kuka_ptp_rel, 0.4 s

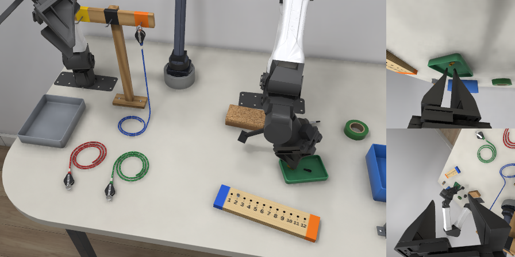R joints 15 -9 73 81 51 -114, 348 -145 348, 26 73 -63, -50 -46 -73, 75. L joints 2 -8 136 40 126 65, 307 358 28, 19 57 -80, -92 38 5, 14. Camera 895 204 767, -66 -12 -74, -17 99 0

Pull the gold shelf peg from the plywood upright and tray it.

L: PTP_REL {A1 3.40, A2 -4.98, A3 -12.19, A4 17.34, A5 0.74, A6 4.62}
L: GRIP(53.4)
